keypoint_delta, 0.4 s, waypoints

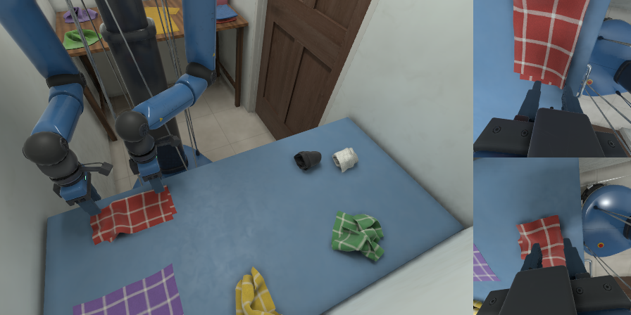R -396 624 298, 5 99 -12, -39 13 91, 39. L -229 625 372, 5 99 -11, -39 12 91, 38. Base. Camera 1444, 2 79 61, 100 -2 0

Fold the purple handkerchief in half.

R501488458489509526488494527 L514489464489496527489509526
